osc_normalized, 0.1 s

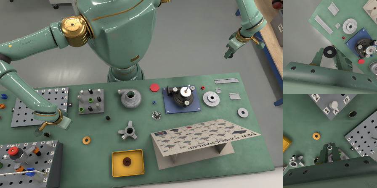R 293 -502 153, 1 0 -100, -87 -50 0, 13. L 480 374 254, -1 0 -100, 1 -100 0, 40. Base. Camera 683 -345 1014, -33 25 -91, 58 81 1

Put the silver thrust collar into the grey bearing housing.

[0.032, 0.102, 0.098, 0.000, 0.000, 0.000, 1.00, 0.000, 0.000, 0.000, 0.000, 0.000, 0.000, 0.48, 0.000, 0.000, 0.000]
